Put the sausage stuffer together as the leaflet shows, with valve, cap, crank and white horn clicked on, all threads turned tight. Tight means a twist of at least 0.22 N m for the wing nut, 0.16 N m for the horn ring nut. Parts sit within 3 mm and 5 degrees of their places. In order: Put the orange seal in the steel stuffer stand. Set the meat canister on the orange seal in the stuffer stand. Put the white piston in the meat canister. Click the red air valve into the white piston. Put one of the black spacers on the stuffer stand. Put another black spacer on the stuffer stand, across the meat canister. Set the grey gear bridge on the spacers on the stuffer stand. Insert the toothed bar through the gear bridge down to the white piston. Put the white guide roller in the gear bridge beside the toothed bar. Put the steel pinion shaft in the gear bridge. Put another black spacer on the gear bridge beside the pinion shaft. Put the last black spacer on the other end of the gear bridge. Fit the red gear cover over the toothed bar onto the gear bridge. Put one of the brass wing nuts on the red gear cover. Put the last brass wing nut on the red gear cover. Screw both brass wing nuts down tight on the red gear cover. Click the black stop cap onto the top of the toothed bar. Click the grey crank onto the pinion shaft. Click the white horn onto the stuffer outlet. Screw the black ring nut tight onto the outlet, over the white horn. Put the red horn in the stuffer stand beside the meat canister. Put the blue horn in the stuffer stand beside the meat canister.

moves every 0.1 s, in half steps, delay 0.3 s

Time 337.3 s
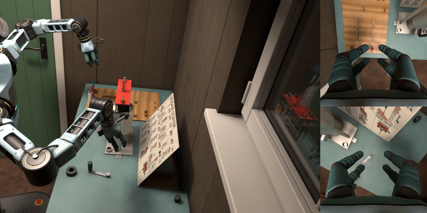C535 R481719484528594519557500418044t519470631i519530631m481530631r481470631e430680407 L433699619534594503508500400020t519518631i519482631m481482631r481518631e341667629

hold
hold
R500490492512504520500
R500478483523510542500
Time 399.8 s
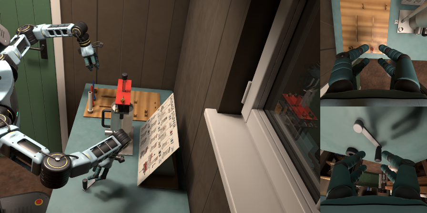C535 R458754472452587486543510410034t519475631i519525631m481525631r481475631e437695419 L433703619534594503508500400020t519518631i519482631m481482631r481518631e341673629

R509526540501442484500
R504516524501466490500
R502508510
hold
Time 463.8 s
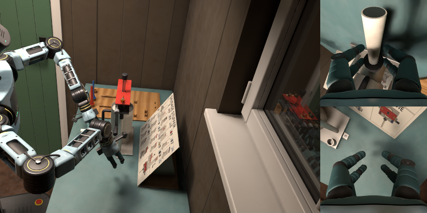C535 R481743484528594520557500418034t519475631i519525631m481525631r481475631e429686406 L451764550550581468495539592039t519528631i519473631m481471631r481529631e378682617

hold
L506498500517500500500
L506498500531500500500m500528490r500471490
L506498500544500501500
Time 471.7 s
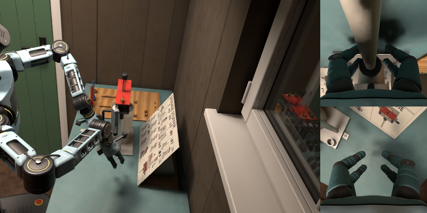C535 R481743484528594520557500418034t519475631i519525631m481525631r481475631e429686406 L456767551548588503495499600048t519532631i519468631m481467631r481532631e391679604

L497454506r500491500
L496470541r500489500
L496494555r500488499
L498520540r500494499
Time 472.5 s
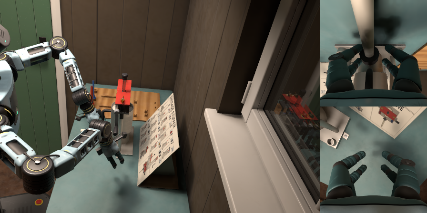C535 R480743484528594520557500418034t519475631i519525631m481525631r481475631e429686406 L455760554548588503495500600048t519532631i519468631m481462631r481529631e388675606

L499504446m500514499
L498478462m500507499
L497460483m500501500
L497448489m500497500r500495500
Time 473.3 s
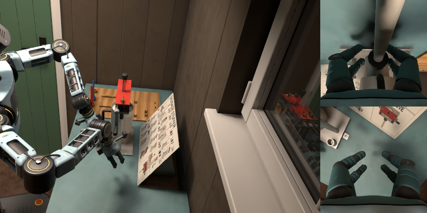C535 R481743484528594520557500418034t519475631i519525631m481525631r481475631e429686406 L456762548548588503494499600048t519532631i519468631m481470631r481540631e392677602

L499510513r500491499
L499504504
hold
hold
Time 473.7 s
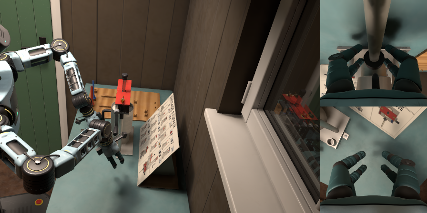C535 R481743484528594520557500418034t519475631i519525631m481525631r481475631e429686406 L456763551548588503495499600048t519532631i519468631m481468631r481531631e391677604

L493484518r500497500
L489474531499502501500
L490488524r500499500
L493514510m500505500r500504500
L494538506m500508500e510518493
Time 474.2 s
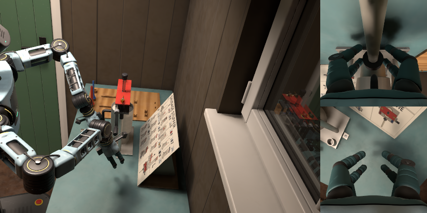C535 R481743484528594520557500418034t519475631i519525631m481525631r481475631e429686406 L456763551548588503495499600048t519532631i519468631m481467631r481529631e390677604

L496548507501498501500m500510500r500504500
L497536480m500512499
L498518448m500514499
L500490452m500513499
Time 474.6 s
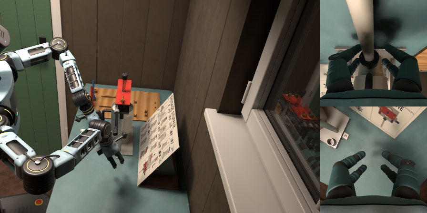C535 R481743484528594520557500418034t519475631i519525631m481525631r481475631e429686406 L455763553547588502496500600048t519532631i519468631m481460631r481530631e389677606

L498468473m500502500
L497454489m500497500r500497500
L499448493m500495500r500492500
L497462523r500490499e482474519
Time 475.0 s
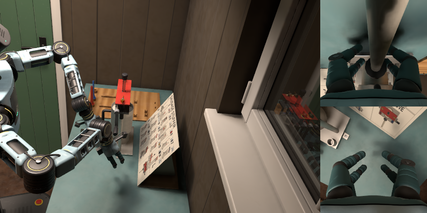C535 R481743484528594520557500418034t519475631i519525631m481525631r481475631e429686406 L455767549547588503495499600048t519532631i519468631m481472631r481535631e393680602

L495480554r500487499e469482534
L495508551r500488499e476500530
L496530527r500497500e496512507
L497544514m500502500r500502500e507522496
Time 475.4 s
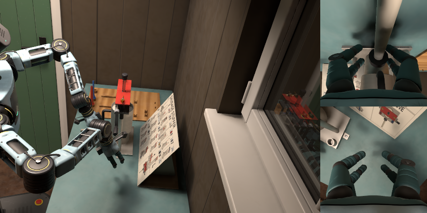C535 R481743484528594520557500418034t519475631i519525631m481525631r481475631e429686406 L455760548547588503495499600048t519532631i519468631m481469631r481538631e391676603

L499550510m500507500e510526493
L500536480m500510500
L499518446m500512500
L499490449m500512500
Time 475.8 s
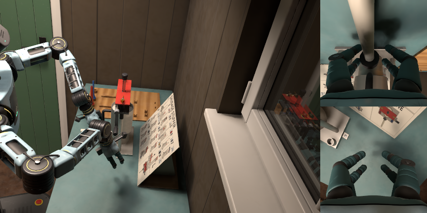C535 R480743484528594520557500418034t519475631i519525631m481525631r481475631e429686406 L455763553547588502495500600048t519532631i519468631m481460631r481529631e389677606

L498468473m500503500
L497454489m500499500
L497450494m500497500r500492500
L496460521m500497500r500490500
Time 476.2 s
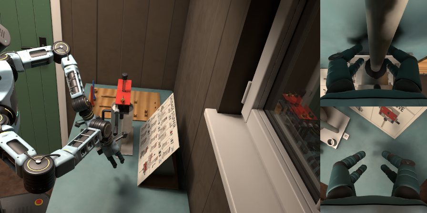C535 R481743484528594520557500418034t519475631i519525631m481525631r481475631e429686406 L455767549547588503495499600048t519532631i519468631m481470631r481535631e393680602

L493480552r500487499
L496506550r500488499
L497530528r500497500e496510507
L497546514r500502500e508520494
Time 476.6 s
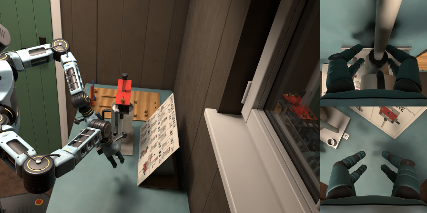C535 R481743484528594520557500418034t519475631i519525631m481525631r481475631e429686406 L455760548547588503495499600048t519532631i519468631m481469631r481538632e391676603

L499550510m500507500
L500538480m500510500r500503500
L498518448m500513499
L499490449m500512499
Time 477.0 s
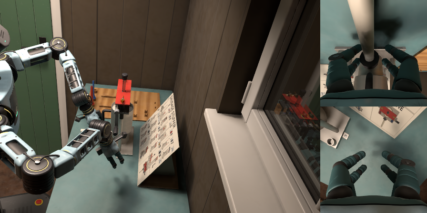C535 R480743484528594520557500418034t519475631i519525631m481525631r481475631e429686406 L455763553547588502496500600048t519532631i519468631m481460631r481529631e389677606

L498468473m500503500
L498452487m500498500
L497448489r500493499
L496470499r500490499
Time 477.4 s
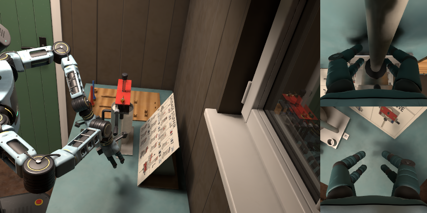C535 R481743484528594520557500418034t519475631i519525631m481525631r481475631e429686406 L455767549547588503495499600048t519532631i519468631m481470631r481534631e392680602

L497496514r500487499
L497516523r500486499
L499520521r500487499
Lr500489499
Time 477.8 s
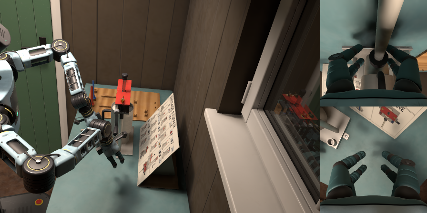C535 R480743484528594520557500418034t519475631i519525631m481525631r481475631e429686406 L455761548547588503494499600048t519532631i519468631m481469631r481540631e392677603

hold
L499502501
hold
Lr500495499
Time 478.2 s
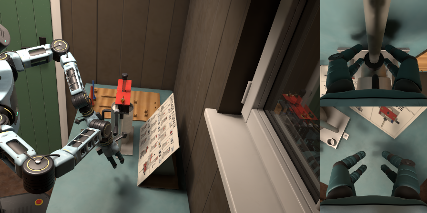C535 R481743484528594520557500418034t519475631i519525631m481525631r481475631e429686406 L455763551547588503495499600048t519532631i519468631m481468631r481530631e391678604

Lr500496499
L497500500489502500500t500504500i500496500m500496500r500501500
L497502500467502499500r500503500e471510536
L497502500449500498500r500503500
L497500503441500498500r500503500
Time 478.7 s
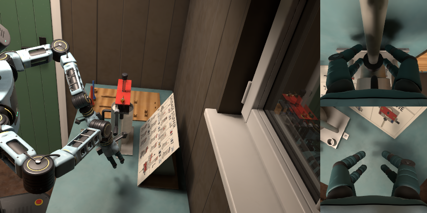C535 R481743484528594520557500418034t519475631i519525631m481525631r481475631e429686406 L455763551547588503495499600048t519532631i519468631m481468631r481529630e390678604

L497498503449500498500r500503500
L499496504467500496500
Lr500502500
hold
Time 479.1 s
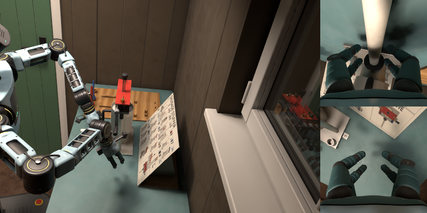C535 R481743484528594520557500418034t519475631i519525631m481525631r481475631e429686406 L455764550548586480495526597055t519536631i519465631m481465631r481533631e384681611

hold
hold
Lt500494500i500506500m500506500r500494500
Lt500488500i500512500m500512500r500488500
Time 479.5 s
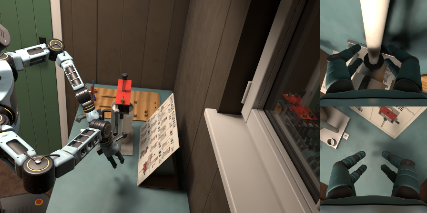C535 R481743484528594520557500418034t519475631i519525631m481525631r481475631e429686406 L455763550549582471496535593055t519536631i519464631m481465631r481535631e380683615

Lt500494500i500505500m500505500r500495500
Lt500492498i500514497m500514497r500486497
Lt500483494i500528489m500530489r500470489
Lt500472488i500542478m500545477r500454477
Lt500475488i500536477m500548473r500452473
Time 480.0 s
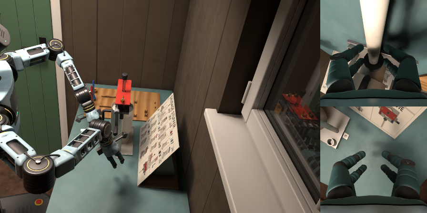C535 R481743484528594520557500418034t519475631i519525631m481525631r481475631e429686406 L455763550549582471496535593039t519527631i519472631m481470631r481530631e380683615

Lt500490495i500521487m500543477r500455477
Lt500516507i500481507m500505501r500494501
Lt500519508i500478508r500493501
Lt500520507i500475507m500506501r500491500
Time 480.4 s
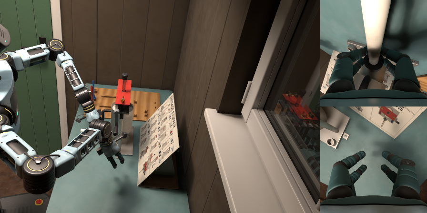C535 R481743484528594520557500418034t519475631i519525631m481525631r481475631e429686406 L455764550549582471495535593002t519510625i519492625m481473630r481529630e380684615

Lt500506502i500489503m500509500r500489500
Lt500497499i500501500m500510499r500488499
Lm500512498r500487498
Li500505499m500513498
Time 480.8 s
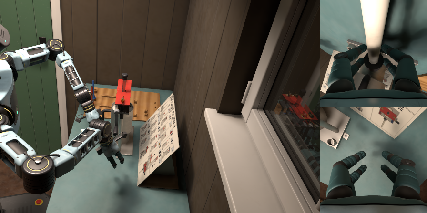C535 R480743484528594520557500418034t519475631i519525631m481525631r481475631e429686406 L455763550549582471495535593036t519527632i519475632m481470632r481530632e380683615

L499502499507500501500i500503499m500514498r500486497
L499502499520500503500m500515497r500485496
L499502499534500502500m500516497r500484496
L500502497542500502500m500517496r500483496
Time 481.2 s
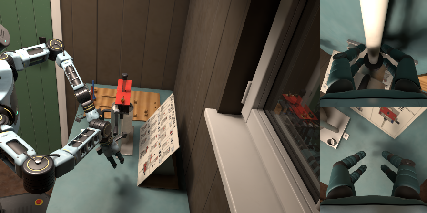C535 R481743484528594520557500418034t519475631i519525631m481525631r481475631e429686406 L455763551549582471495535593033t519524631i519475632m481471633r481529633e380683615

L500502497545500502500m500518496r500482495
L500502497545500502500m500519495r500481494
L499502499545500502500m500520495r500480494e547476440
L499502499548500502500m500520494r500479493
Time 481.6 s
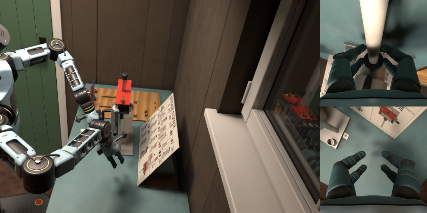C535 R481743484528594520557500418034t519475631i519525631m481525631r481475631e429686406 L455763551548586484495521598032t519524631i519476631m481471632r481529633e384681612

L499500499548500502500m500521494r500477493
L499500499545500502500m500522494r500476492
L497500500537500502500m500522494r500475492
L499498501524500501500m500523494r500474491
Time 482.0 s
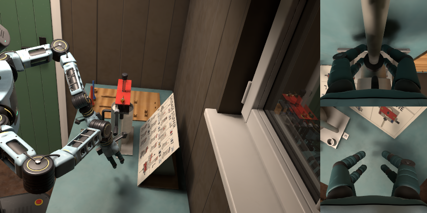C535 R481743484528594520557500418034t519475631i519525631m481525631r481475631e429686406 L455763551547588505495497600032t519524631i519476631m481472632r481530632e391678603

Lm500523493r500473491
Lm500524493r500472490
Lm500525493r500471490
Lm500526492r500470489
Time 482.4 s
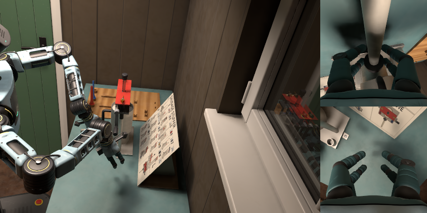C535 R481743484528594520557500418034t519475631i519525631m481525631r481475631e429686406 L455764551545586523495476597032t519524631i519476631m481472632r481530632e397676594

Lt500507500i500493500m500520494r500476490
Lt500512500i500487500m500513496r500482492
Lm500512496r500483492
Lm500511496r500484493
Li500497500m500510497r500486494
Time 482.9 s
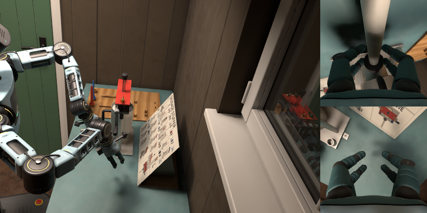C535 R481743484528594520557500418034t519475631i519525631m481525631r481475631e429686406 L455764551545586525495475597037t519527631i519474631m481472631r481529632e397676594

Lm500509497r500487495
Lm500508498r500489496
Lm500507498r500490497
Lm500506499r500491498
Lm500505499r500492499
L496498499m500504499r500494499
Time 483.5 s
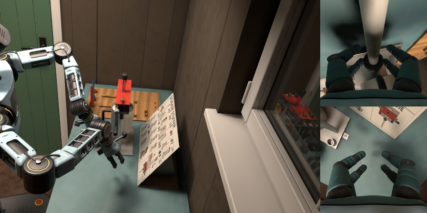C535 R481743484528594520557500418034t519475631i519525631m481525631r481475631e429686406 L455764551545585525495474596055t519536631i519464631m481470630r481529629e397676593

Lm500503500r500495500
Lm500501500r500496500
Lr500497501
Lm500499500r500497501
L490494499m500498500r500498501
L477488497m500497500r500499500
L466482495m500496501r500500499
L462478493m500496501r500501500
L469482495r500502500
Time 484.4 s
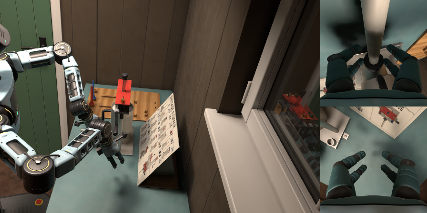C535 R481743484528594520557500418034t519475631i519525631m481525631r481475631e429686406 L455763551546585526495474596056t519536631i519464631m481469631r481531631e397676593

L480488497m500498500r500504501
Lr500504500
L496498501
Lr500502500
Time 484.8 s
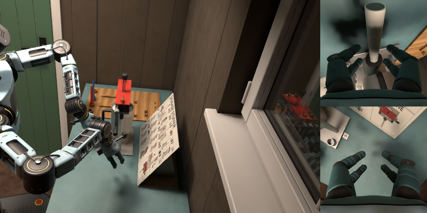C535 R481743484528594520557500418034t519475631i519525631m481525631r481475631e429686406 L449760550546585525495474596056t519536631i519464631m481465631r481532631e396674595

hold
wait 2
L480472500
L463444500e482460513
L445416499
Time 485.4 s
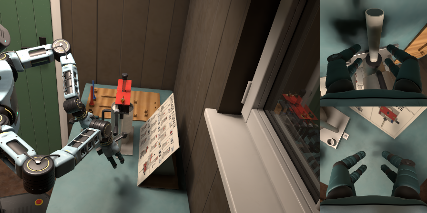C535 R481743484528594520557500418034t519475631i519525631m481525631r481475631e429686406 L448760550546585526495474596056t519536631i519464631m481464631r481536631e396673595

L436402499
L432394498
L432392498
L432392498
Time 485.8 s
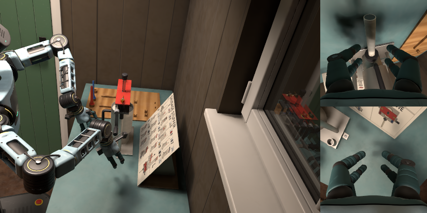C535 R481743484528594520557500418034t519475631i519525631m481525631r481475631e429686406 L443751549546585525495474596056t519536631i519464631m481464631r481536631e393668597

L431394499e448442519
L436404499
L445418499
L465446499
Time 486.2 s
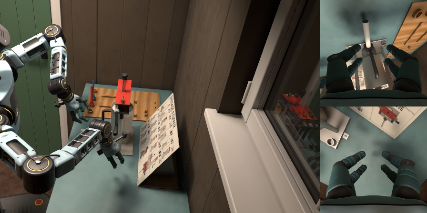C535 R481743484528594520557500418034t519475631i519525631m481525631r481475631e429686406 L432733549546585525495474596056t519536631i519464631m481464631r481536631e386659602

hold
L493490501
hold
hold
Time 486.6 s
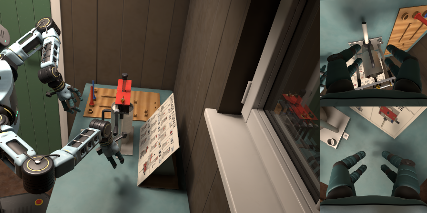C535 R480743484528594520557500418034t519475631i519525631m481525631r481475631e429686406 L424720548546585525495474596056t519536631i519464631m481464631r481536631e378651604

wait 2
L497500500
L501500496499502499500
L510498487493508496500
L525496474484518490500
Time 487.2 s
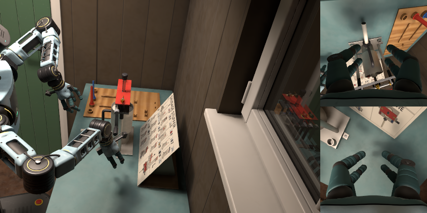C535 R481743484528594520557500418034t519475631i519525631m481525631r481475631e429686406 L423720548546585526495474596056t519536631i519464631m481464631r481536631e378651605

L541490459477528483500
L555480444469538475500
L567466431464548465500
L577446424460560455500
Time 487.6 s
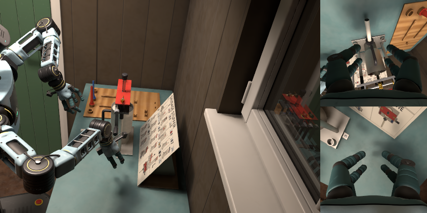C535 R481743484528594520557500418034t519475631i519525631m481525631r481475631e429686406 L426720545549585519500478598056t519536631i519464631m481464631r481536631e378652605

L578424423461568442500e478566554
L573402431465576430500e469576557
L559384446472580414500e460584561
L538374464483582400500e450584560
